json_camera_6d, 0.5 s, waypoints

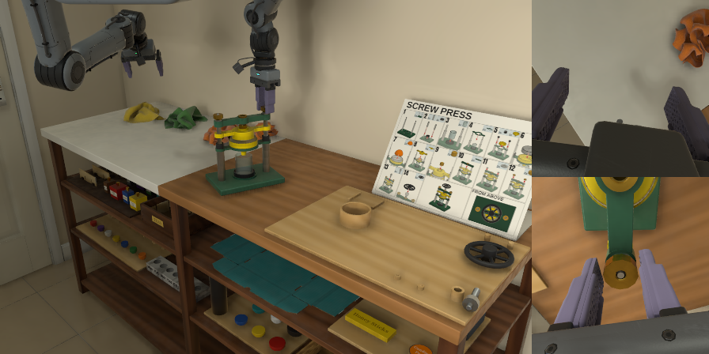R -1 -217 1518, 1 91 41, -57 -33 75, 36. L -408 -357 1650, -1 53 85, 100 -7 5, 94. Base. Camera 648, -2 -92 -40
{"right": {"position": [-0.001, -0.217, 1.518], "rotation": [-0.820, 0.241, -0.519, -0.572, -0.326, 0.753], "gripper": 0.036}, "left": {"position": [-0.408, -0.357, 1.650], "rotation": [-0.083, -0.843, 0.531, 0.997, -0.067, 0.049], "gripper": 0.094}, "base": [0.000, 0.000, 0.000]}

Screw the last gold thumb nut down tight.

{"right": {"position": [-0.002, -0.217, 1.518], "rotation": [-0.952, 0.136, -0.273, -0.305, -0.383, 0.872], "gripper": 0.000}, "left": {"position": [-0.408, -0.357, 1.650], "rotation": [-0.083, -0.843, 0.531, 0.997, -0.067, 0.049], "gripper": 0.094}, "base": [0.000, 0.000, 0.000]}
